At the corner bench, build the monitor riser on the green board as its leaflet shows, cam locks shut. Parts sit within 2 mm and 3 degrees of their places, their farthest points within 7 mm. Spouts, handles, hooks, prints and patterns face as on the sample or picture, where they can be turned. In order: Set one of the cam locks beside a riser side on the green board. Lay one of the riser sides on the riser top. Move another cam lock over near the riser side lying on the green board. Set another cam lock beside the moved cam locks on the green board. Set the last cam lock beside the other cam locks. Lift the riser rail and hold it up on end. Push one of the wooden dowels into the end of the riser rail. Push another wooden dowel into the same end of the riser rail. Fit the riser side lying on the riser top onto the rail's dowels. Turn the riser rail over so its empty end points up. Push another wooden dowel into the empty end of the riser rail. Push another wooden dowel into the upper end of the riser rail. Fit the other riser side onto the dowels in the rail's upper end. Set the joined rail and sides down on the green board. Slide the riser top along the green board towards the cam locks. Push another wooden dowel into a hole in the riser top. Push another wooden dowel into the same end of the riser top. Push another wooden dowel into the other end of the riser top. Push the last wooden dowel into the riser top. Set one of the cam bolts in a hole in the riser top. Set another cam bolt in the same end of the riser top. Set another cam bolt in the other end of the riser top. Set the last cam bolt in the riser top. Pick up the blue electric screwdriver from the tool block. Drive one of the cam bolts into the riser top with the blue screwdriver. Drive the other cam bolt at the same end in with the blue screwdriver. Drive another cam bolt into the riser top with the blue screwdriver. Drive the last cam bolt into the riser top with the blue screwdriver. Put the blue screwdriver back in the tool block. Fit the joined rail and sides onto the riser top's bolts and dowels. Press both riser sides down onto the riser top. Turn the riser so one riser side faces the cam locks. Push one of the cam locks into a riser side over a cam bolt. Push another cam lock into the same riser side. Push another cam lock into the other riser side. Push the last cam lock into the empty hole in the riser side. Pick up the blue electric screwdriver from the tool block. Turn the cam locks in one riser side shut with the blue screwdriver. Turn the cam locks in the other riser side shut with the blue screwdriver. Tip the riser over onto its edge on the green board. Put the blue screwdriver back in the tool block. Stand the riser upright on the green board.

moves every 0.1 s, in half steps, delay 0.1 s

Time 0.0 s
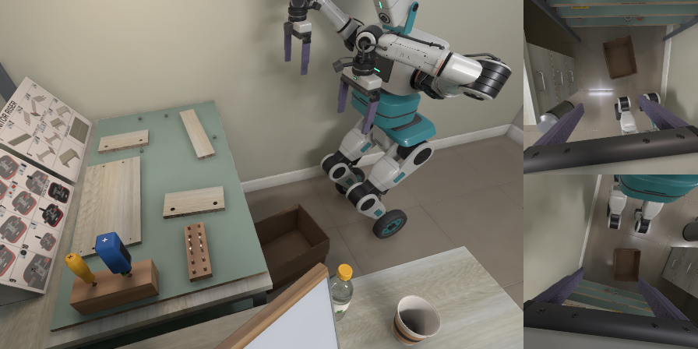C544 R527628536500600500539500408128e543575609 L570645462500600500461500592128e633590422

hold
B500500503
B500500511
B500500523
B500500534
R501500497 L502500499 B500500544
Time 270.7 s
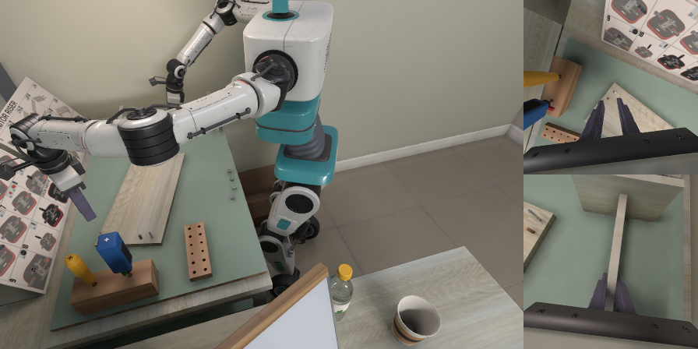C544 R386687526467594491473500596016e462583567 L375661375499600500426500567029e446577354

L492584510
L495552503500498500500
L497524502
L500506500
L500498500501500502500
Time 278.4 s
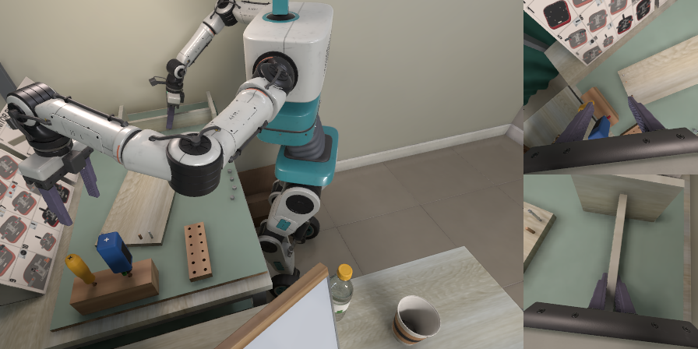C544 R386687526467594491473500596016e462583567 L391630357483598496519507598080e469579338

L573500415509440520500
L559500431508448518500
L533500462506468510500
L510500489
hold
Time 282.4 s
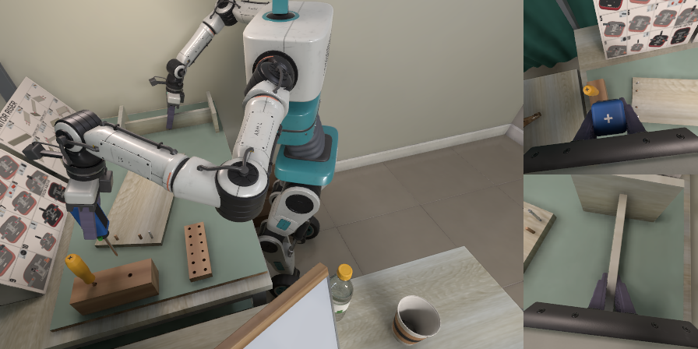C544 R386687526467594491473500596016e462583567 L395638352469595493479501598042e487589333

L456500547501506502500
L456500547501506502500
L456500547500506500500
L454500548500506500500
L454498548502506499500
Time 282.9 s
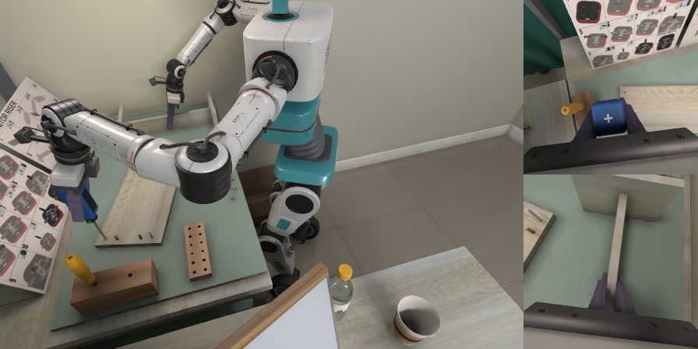C544 R386687526467594491473500596016e462583567 L382638365469595495485501599042e473582337

L456500544502506499500e452470526
L462506538501504502500
L470512532499504503500
L483524519
L493528509
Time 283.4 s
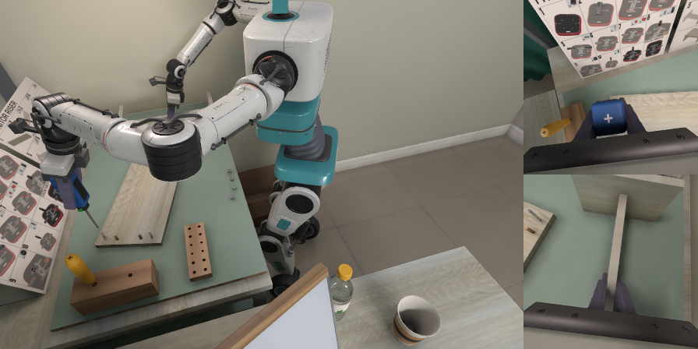C544 R386687526467594491473500596016e462583567 L372641376469595496489500599042e460575343

L499524503
L500514500
L500506500
hold
hold
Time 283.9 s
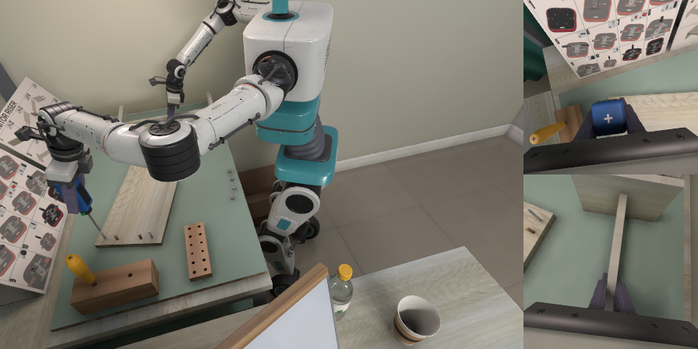C544 R386687526467594491473500596016e462583567 L371646376469595497489500599042e459576344

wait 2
L500500500
L500504500
L502508499
L502510499
L500512500
L500512500
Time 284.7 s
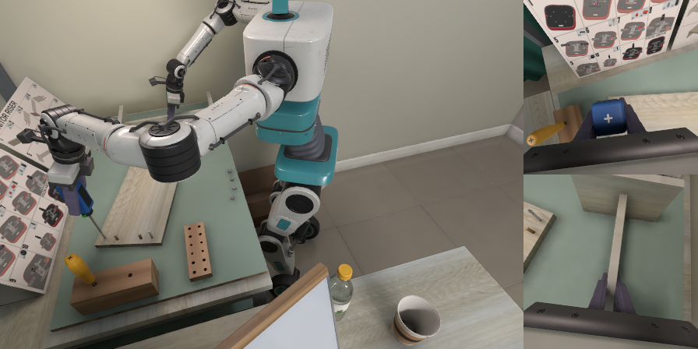C544 R386687526467594491473500596016e462583567 L372648376469595497489500599042e459577344

L501512502
L502512499
hold
L502512499
hold
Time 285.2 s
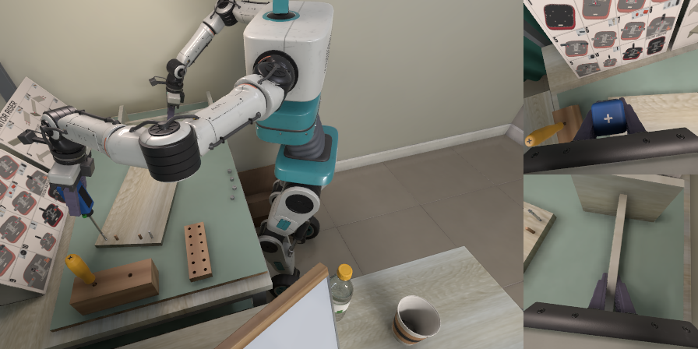C544 R386687526467594491473500596016e462583567 L371648376469595496489500599042e458577344

hold
hold
L502512499
L502514499
L500516500
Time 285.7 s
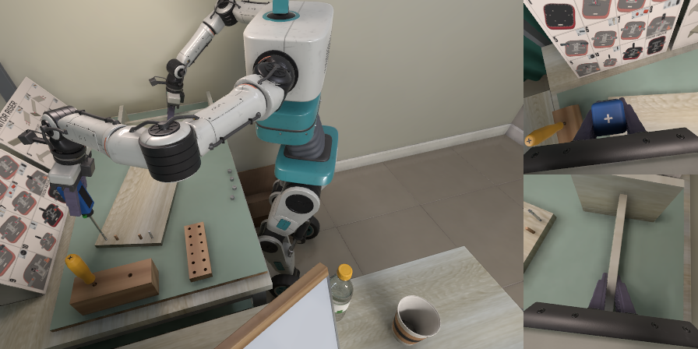C544 R386687526467594491473500596016e462583567 L371648376469595496489500599042e458577344

L500518500
L502520499
L502522499
hold
L499524498
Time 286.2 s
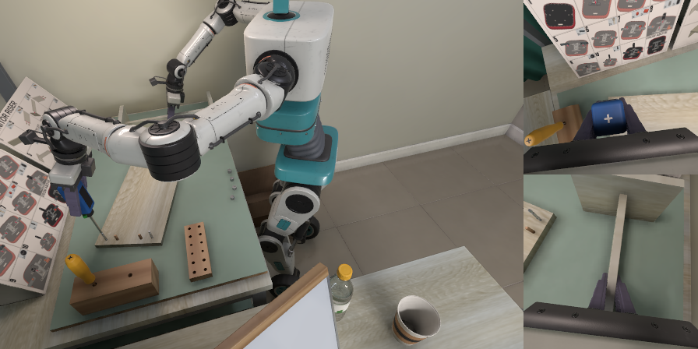C544 R387687526467594491472500596016e462583567 L372648376469595496489501599042e458577344

L499526498
L502528499502502499500
L502528499
L502530499
L501530497
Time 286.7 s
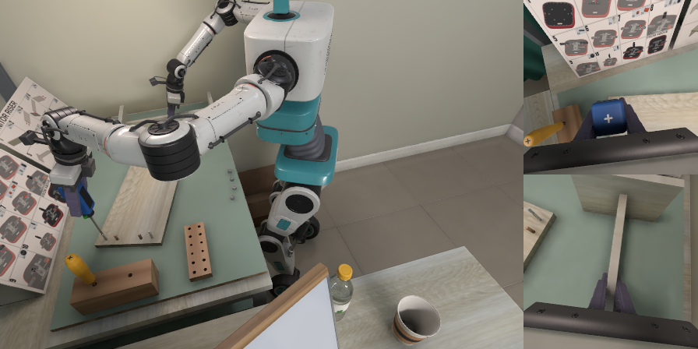C544 R387687526467594491472500596016e462583567 L371649376469595496489501599042e458577344

L501532497
hold
hold
L500530500
hold
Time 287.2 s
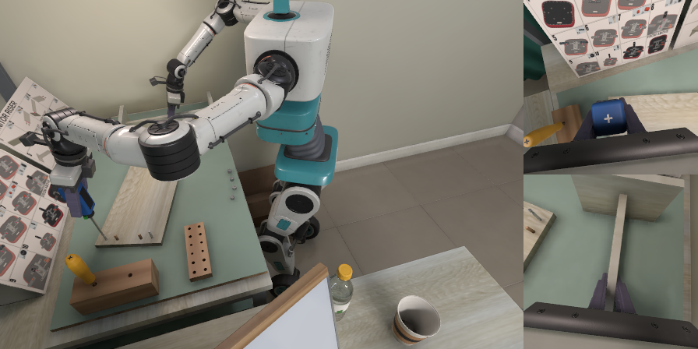C544 R387687526467594491472500596016e462583567 L371650376469595496489501599042e458577344

hold
hold
hold
hold
L502526499
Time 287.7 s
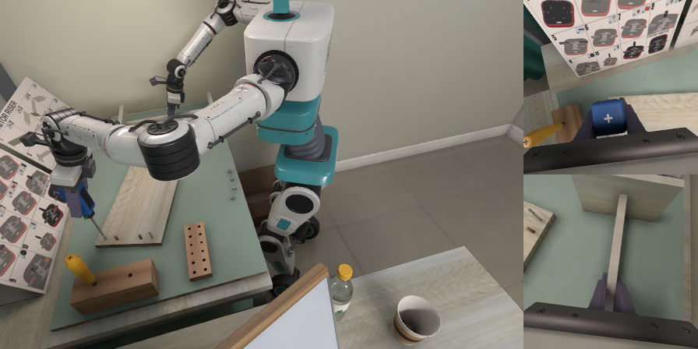C544 R387687526467594491472500596016e462583567 L371650376469595495489501599042e457577345

hold
hold
hold
hold
hold
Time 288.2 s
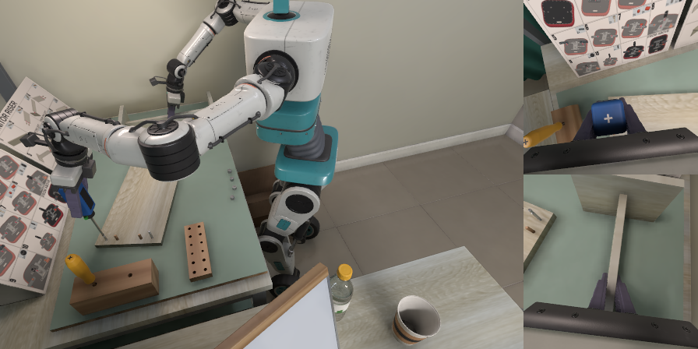C544 R387687526467594491472500596016e462583567 L371650376469595495488501599042e458577344

L502522499
L502518499
L502506499
L502490499
L507470500
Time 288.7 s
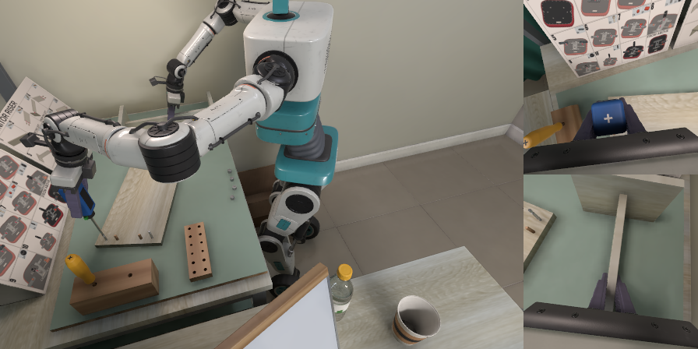C544 R387687526467594491473500596016e462583567 L371650376469595496489500599042e458577344

L519454501
L543460503500498500500
L571478503
L595490500500498500500
L607496500502496499500
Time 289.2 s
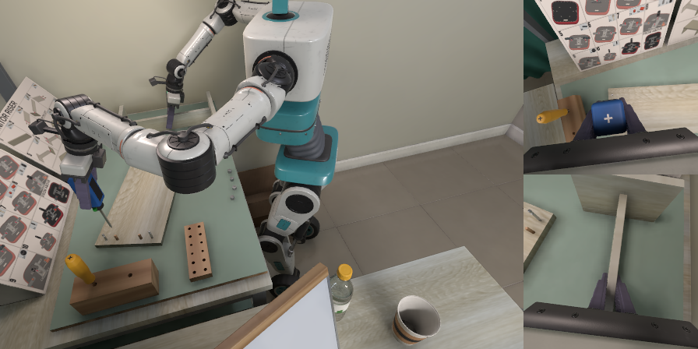C544 R386687526467594491473500596016e462583567 L384642377469595496489500599042e466579340

L600506501
L587514502499498498500
L558520501499498498500e544528493
L531520501
L510514501
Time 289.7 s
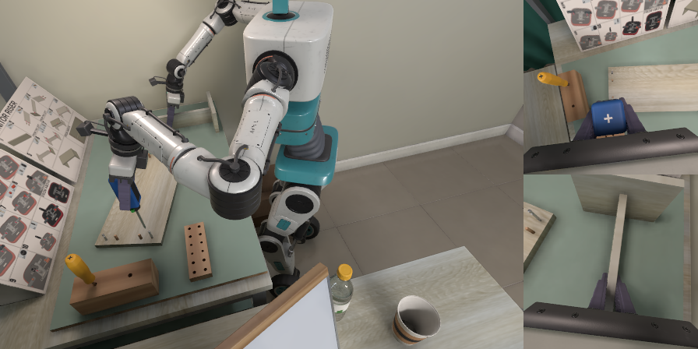C544 R386687526467594491473500596016e462583567 L406645377469595496486500599042e486589333

hold
hold
hold
L502500499
L503502501
L501506502
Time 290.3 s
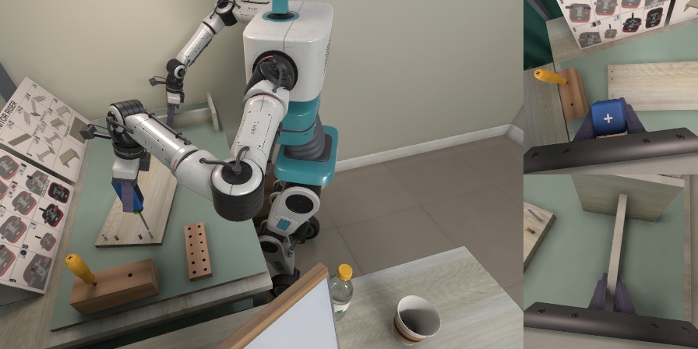C544 R386687526467594491473500596016e462583567 L407646377469595496486500599042e486589333

L500508500
L500512500
L500514500
L503514501
L502512499
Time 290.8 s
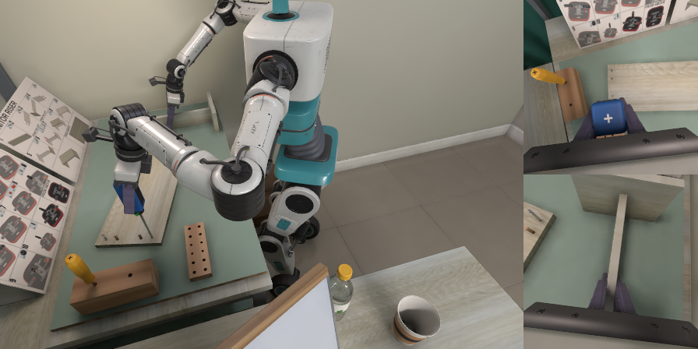C544 R386687526467594491473500596016e462583567 L406648377469595496486500599042e486589333

hold
hold
hold
hold
L503512501
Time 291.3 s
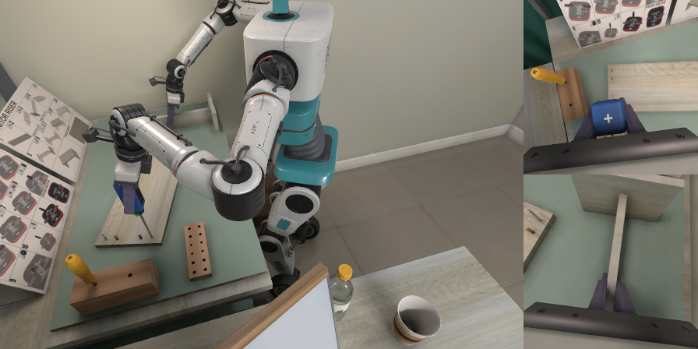C544 R386687526467594491473500596016e462583567 L406648377469595495486500599042e486589333

L503514501
L502516499
L502518499
hold
L502520499
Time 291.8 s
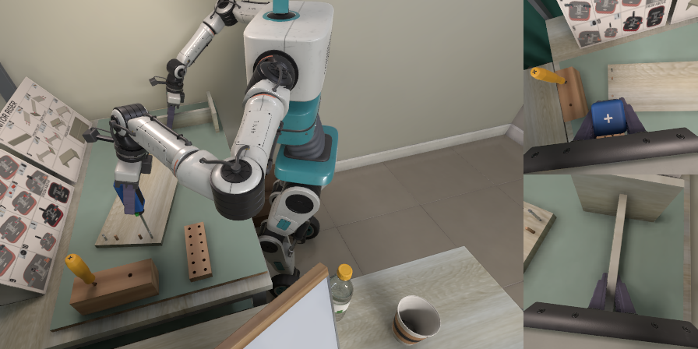C544 R387687526467594491473500596016e462583567 L406648377469595495486501599042e486589333

L502522499
L502524499
L502524499
L502526499
L502528499
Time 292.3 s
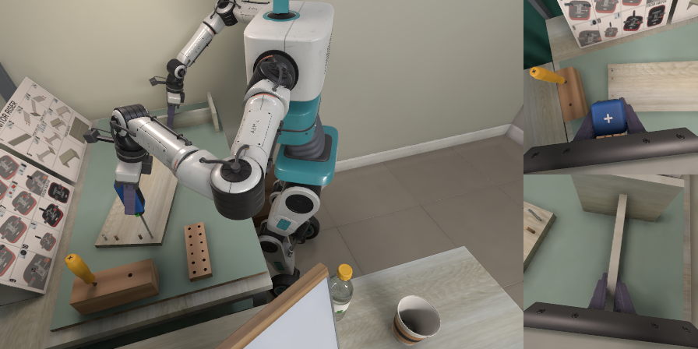C544 R387687526467594491473500596016e462583567 L406649377469595495486501599042e486589333

L502528499
L502530499
hold
L502530499
hold
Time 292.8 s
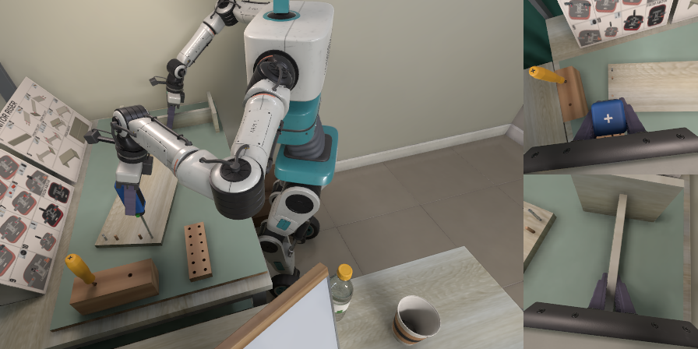C544 R387687526467594491473500596016e462583566 L406650377469595494485501599042e486589333

hold
hold
hold
hold
hold
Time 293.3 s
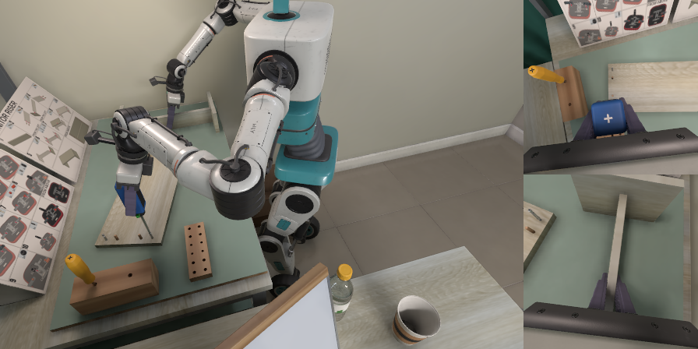C544 R387687526467594491473500596016e462583567 L406650377469595494485501599042e486589333

hold
L502516499
L503504501
L501484502
L501464506
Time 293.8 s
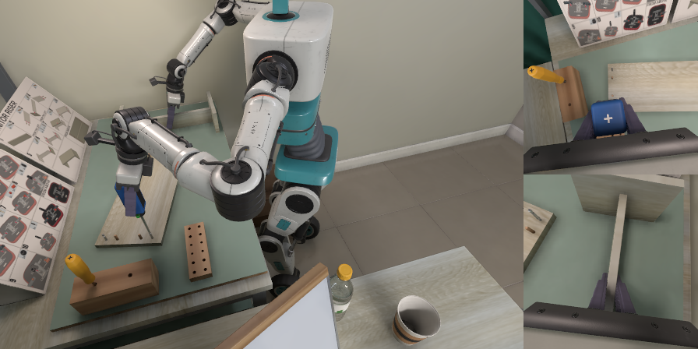C544 R387687526467594491473500596016e462583567 L406650377469595495486500599042e486589333

L500458528502504499500
L499466554500506500500
L497482583499508498500
L497494606499512498500
L498498615500514500500
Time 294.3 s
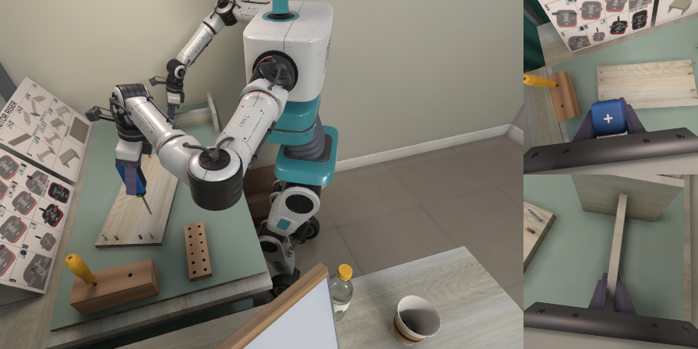C544 R386687526467594491473500596016e462583567 L406642395470595497493501600042e472582337

L499498617503514501500e413446546
L499498617503514501500e412446559
L497496618502512499500e410454569
L497500618502514499500e415460580
L497498618501514502500
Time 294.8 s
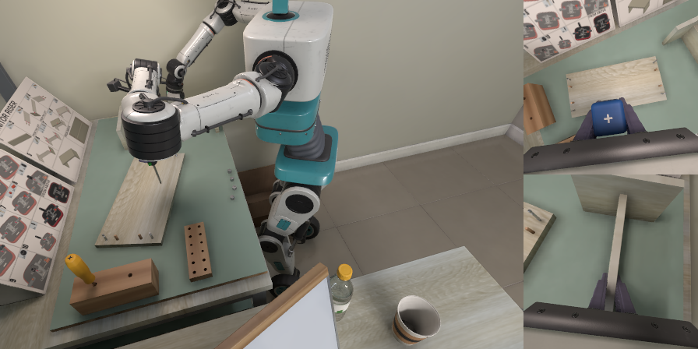C544 R386687526467594491473500596016e462583567 L405642427470595501506501600042e447568355

L498498615501514502500
L499498617503514501500
L499498617503512501500e447482600
L497498613501512502500e456484602
L497504606501514502500e467492594
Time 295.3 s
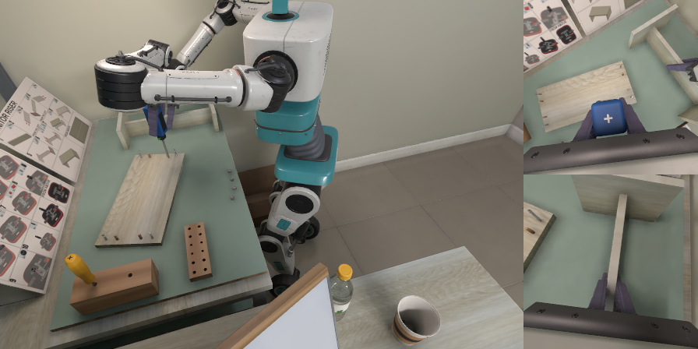C544 R386687526467594491473500596016e462583567 L405642456470595504516501599042e432563377

L498512592503512501500e476502581
L499518558
L498520529501504502500
L498514508500502500500
hold
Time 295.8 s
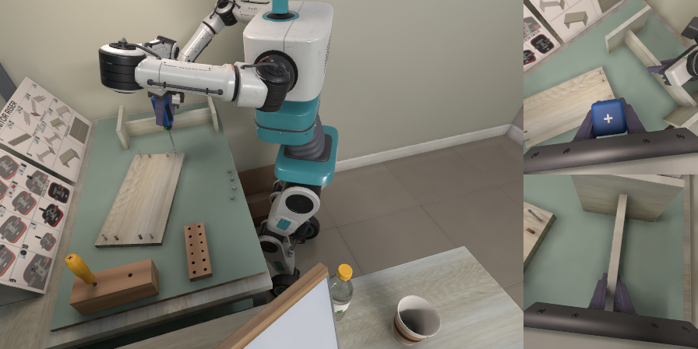C544 R386687526467594491473500596016e462583567 L405646474470595507524500597042e426564396

hold
hold
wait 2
L501498497
hold
hold
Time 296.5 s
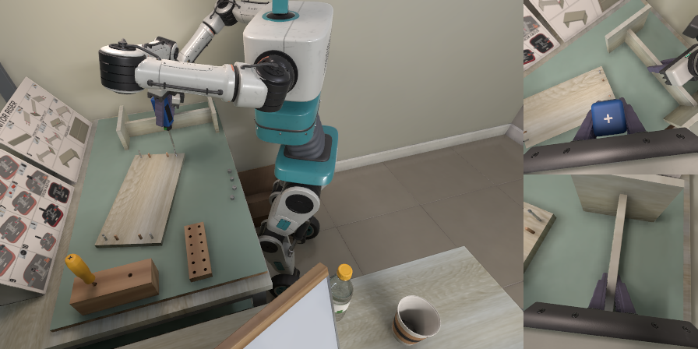C544 R386687526467594491473500596016e462583567 L404646474470595507524500597042e425564396

hold
L500500500
L498502501
L499506503
L501508502
L500512500
L500514500
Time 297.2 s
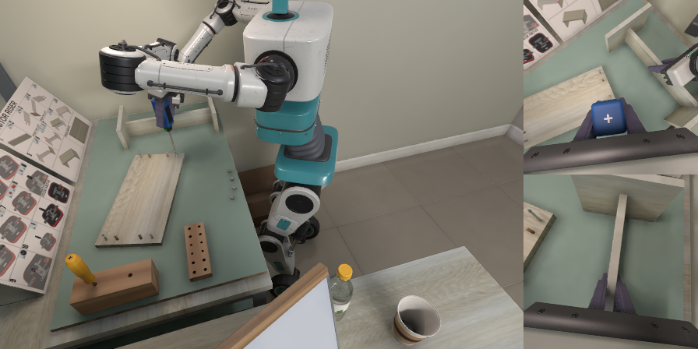C544 R386687526467594491473500596016e462583567 L404648474470595507524500597042e425565396

L502514499
L502516499
hold
hold
hold
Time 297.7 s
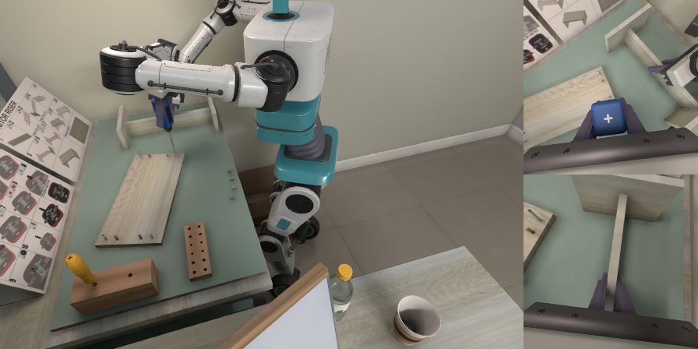C544 R386687526467594491473500596016e462583567 L404648474470595507523500597042e425565397

hold
L500500500
L502490499
L501490497
L499492498
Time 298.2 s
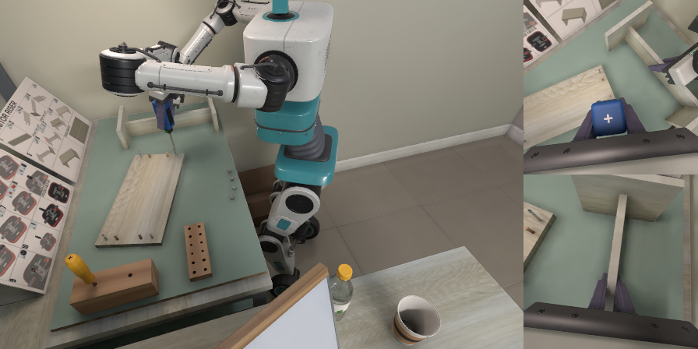C544 R386687526467594491473500596016e462583567 L405649474470595507524500597042e425566396

L497494499
L496496500
L498498504
L501500506
hold
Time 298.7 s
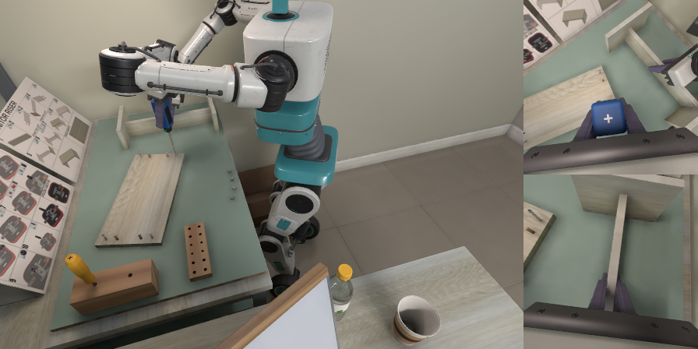C544 R386687526467594491473500596016e462583567 L404648474470595507524500597042e425565396

L503500501
L503500498
L502500496
L501502497
L499504498
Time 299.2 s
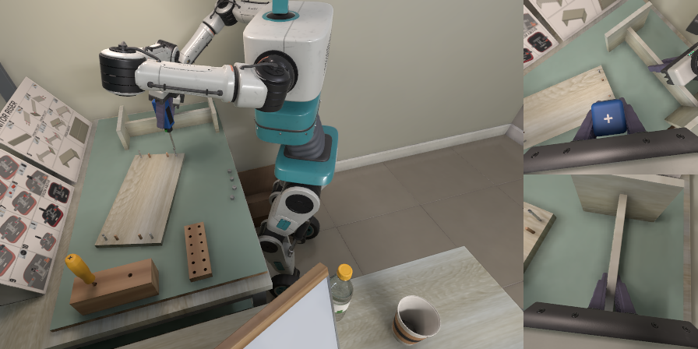C544 R386687526467594491473500596016e462583567 L404649474470595507524500597042e425565396

L498506501
L498506501
hold
hold
hold
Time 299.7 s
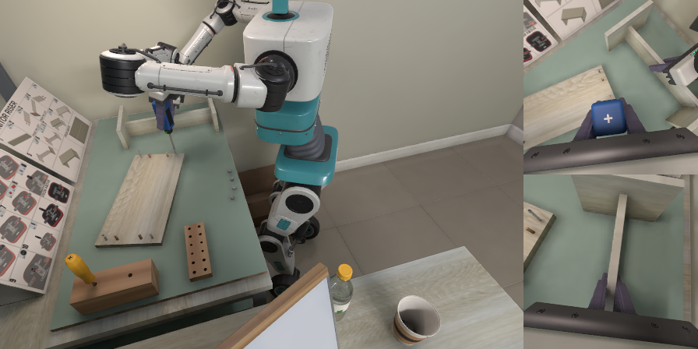C544 R386687526467594491473500596016e462583567 L404650474470595507524500597042e425566397

L500494500
L500488500
L502482499
L502478499
L500482500
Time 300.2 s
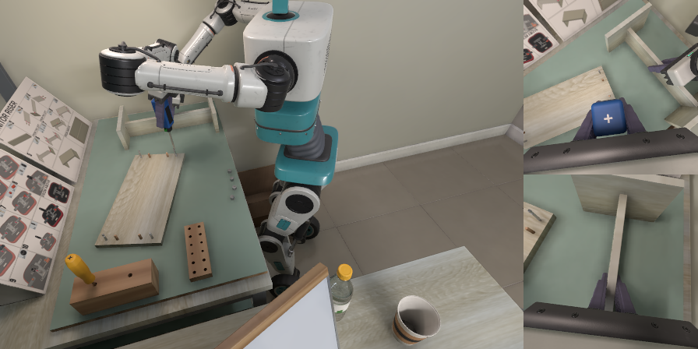C544 R386687526467594491473500596016e462583567 L404647474470595507524500597042e425565396

L500488500
hold
L500496500
hold
hold
L499502503
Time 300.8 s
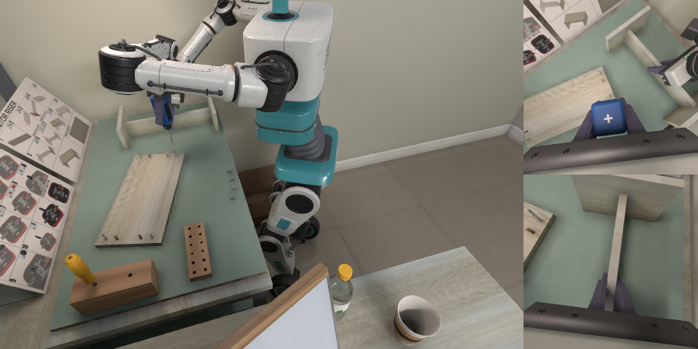C544 R386687526467594491473500596016e462583567 L404645474470595507524500597042e425564396

L498504504
L495506503
L493508504e500498507
L495508503
L498504501
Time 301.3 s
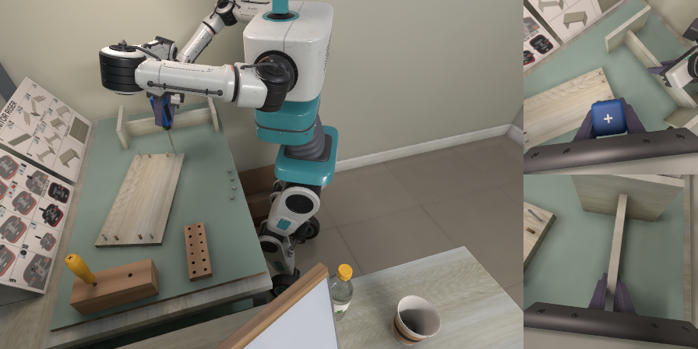C544 R386687526467594491473500596016e462583567 L403646475470595507524500597042e425564397

L500502500
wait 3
L500500500
hold
L500502500
L500504500
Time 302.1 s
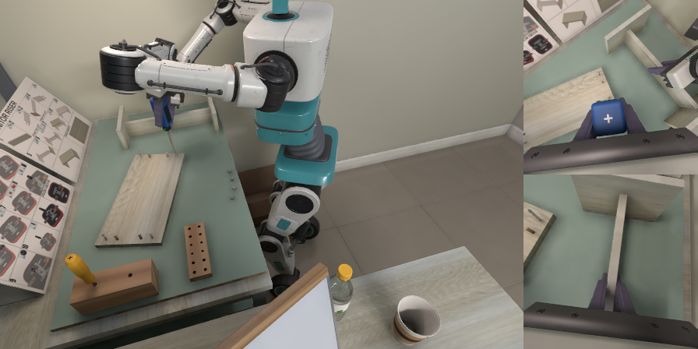C544 R386687526467594491473500596016e462583567 L403647475470595507524500597042e425565397

L500504500
L500502500
L500502500
hold
hold
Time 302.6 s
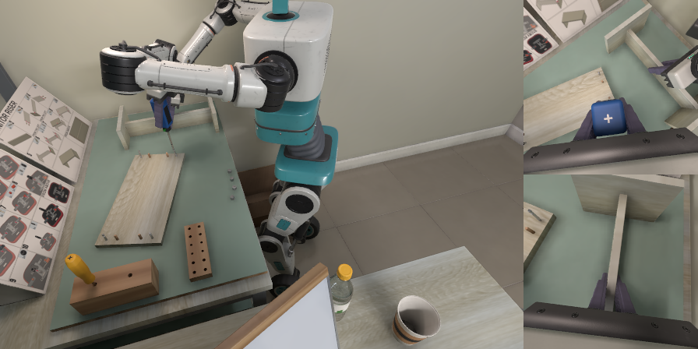C544 R386687526467594491473500596016e462583567 L403648475470595507524500597042e425565397

L502502499
hold
L503502498
hold
L503502498
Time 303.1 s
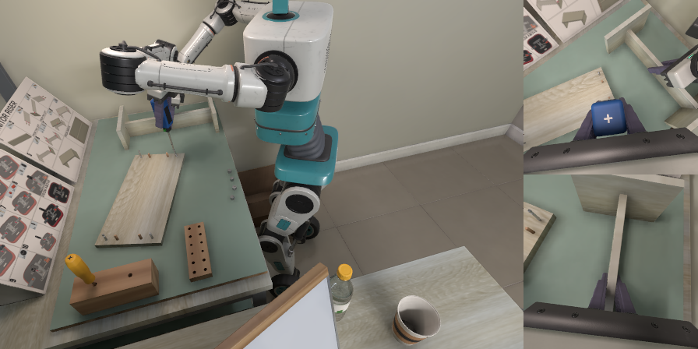C544 R386687526467594491473500596016e462583567 L403648475470595507524500597042e425565397

L504502495
hold
L503502498
L503502498
hold
